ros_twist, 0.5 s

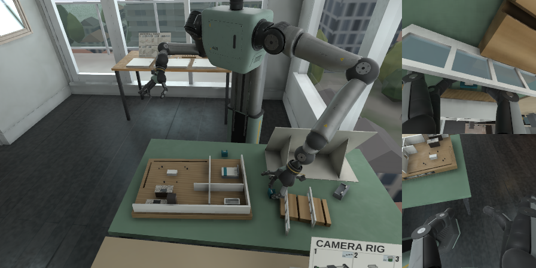R 301 -378 220, 62 35 -70, 49 -87 0, 56, tips 0 -37 145, 23 98 133, 0 36 147, -23 100 132. L 344 453 25, 30 -29 -91, 70 72 0, 27, tips 0 24 145, 23 -92 138, 0 -21 146, -23 -98 133. Base. Camera 1057 698 868, -59 -55 -59, -67 74 -3

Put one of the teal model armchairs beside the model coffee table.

right_twist: {linear: {x: 0.000, y: 0.000, z: 0.000}, angular: {x: 0.00, y: 0.00, z: 0.00}}
right_gripper: {position: 0.056}
right_thumb: {thumb_x: 0.000, thumb_y: 0.000, thumb_z: 0.000}
right_index: {index_x: 0.000, index_y: 0.000, index_z: 0.000}
right_middle: {middle_x: 0.000, middle_y: 0.000, middle_z: 0.000}
right_ring: {ring_x: 0.000, ring_y: 0.000, ring_z: 0.000}
left_twist: {linear: {x: 0.038, y: -0.076, z: 0.128}, angular: {x: 0.00, y: 0.00, z: -0.12}}
left_gripper: {position: 0.012}
left_thumb: {thumb_x: 0.000, thumb_y: 0.000, thumb_z: 0.000}
left_index: {index_x: 0.000, index_y: 0.000, index_z: 0.000}
left_middle: {middle_x: 0.000, middle_y: 0.000, middle_z: 0.000}
left_ring: {ring_x: 0.000, ring_y: 0.000, ring_z: 0.000}
cmd_vel: {linear: {x: 0.000, y: 0.000}, angular: {z: 0.000}}
